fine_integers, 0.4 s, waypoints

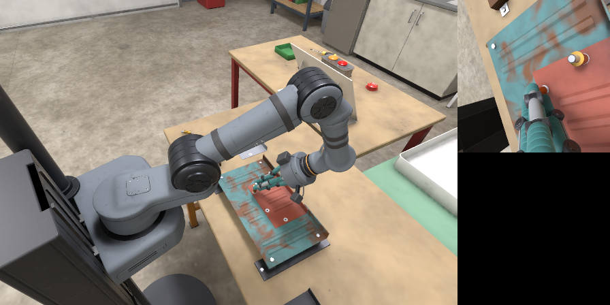R 448 -39 90, -34 57 -75, 94 15 -32, 11. Base. Camera 29 -405 802, 44 55 -71, 78 -62 -1
44770,-3934,8999,-16802,-17531,-2422,1081,0,0,0

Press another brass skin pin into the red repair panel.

44774,-3958,7921,-16843,-17605,-2363,0,-4,-21,0
